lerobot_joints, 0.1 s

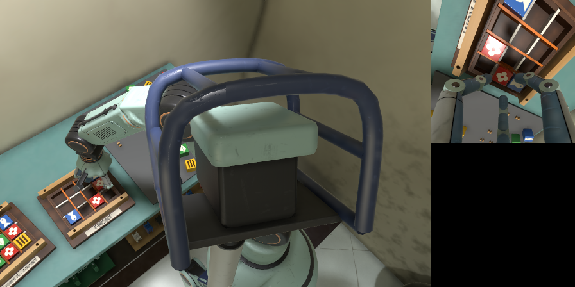R joints -30 29 105 -6 40 32, 409 245 74, 1 0 -100, 100 5 1, 46, tips 0 -31 146, 27 15 146, -27 16 146. Torso joints 285. Base. Camera -106 386 1132, 32 -41 -85, -64 -76 12
{"j1.pos": -30.3, "j2.pos": 28.7, "j3.pos": 105.4, "j4.pos": -6.4, "j5.pos": 39.5, "j6.pos": 32.4, "grip.pos": 33, "thumb_x.pos": 0.0, "thumb_y.pos": -30.8, "thumb_z.pos": 145.9, "index_x.pos": 27.2, "index_y.pos": 15.4, "index_z.pos": 146.2, "middle_x.pos": -27.1, "middle_y.pos": 16.1, "middle_z.pos": 146.2, "t1.pos": 285.5, "forward.pos": 0.0, "left.pos": 0.0, "turn_left.pos": 0.0}

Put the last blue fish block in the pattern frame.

{"j1.pos": -25.8, "j2.pos": 29.3, "j3.pos": 100.6, "j4.pos": -5.2, "j5.pos": 43.4, "j6.pos": 27.3, "grip.pos": 33, "thumb_x.pos": 0.0, "thumb_y.pos": -31.0, "thumb_z.pos": 145.9, "index_x.pos": 27.6, "index_y.pos": 15.5, "index_z.pos": 146.1, "middle_x.pos": -28.0, "middle_y.pos": 16.0, "middle_z.pos": 146.2, "t1.pos": 285.4, "forward.pos": -0.2, "left.pos": 0.2, "turn_left.pos": 0.0}
